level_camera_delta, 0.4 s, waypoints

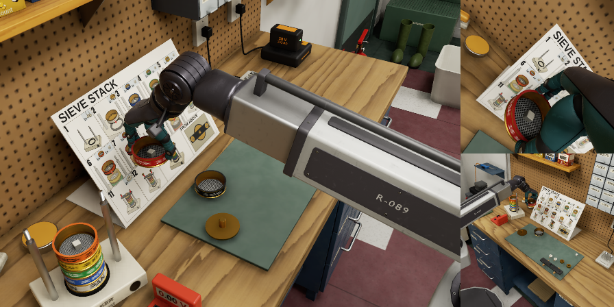R -161 574 708, 7 99 12, -87 0 50, 73, tips 15 4 122, 24 93 122, 6 91 123, -8 28 65, -17 31 57. Base. Camera 794, 0 64 77, 100 0 0

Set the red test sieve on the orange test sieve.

R407436380500529500486t501519498i499493501m500492500r500500498l501500501 B500500500
